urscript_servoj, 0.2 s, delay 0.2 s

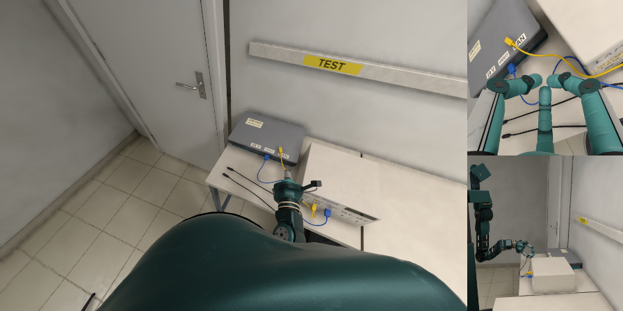R joints 81 -14 143 62 -63 124, 290 -296 911, 58 -47 -66, -67 18 -72, 8, tips 0 -14 151, 10 6 149, -10 6 150. Torso joints 583. Base. Head -17 55. Camera 99 -21 1467, 55 -17 -82, -30 -96 0
servoj([1.4097, -0.2503, 2.4891, 1.0873, -1.0986, 2.1620])
rq_move(241)
set_thumb([0.000, -0.014, 0.151])
set_index([0.010, 0.006, 0.149])
set_middle([-0.010, 0.006, 0.150])
set_torso([0.583])
set_base([0.000, 0.000, 0.0000])
set_head([-0.3004, 0.9601])

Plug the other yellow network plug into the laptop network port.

servoj([1.0076, -0.1182, 2.3596, 0.7971, -0.8951, 2.2307])
rq_move(225)
set_thumb([0.000, -0.017, 0.152])
set_index([0.015, 0.009, 0.152])
set_middle([-0.015, 0.009, 0.152])
set_base([0.000, 0.000, 0.0003])
set_head([-0.2974, 0.9585])
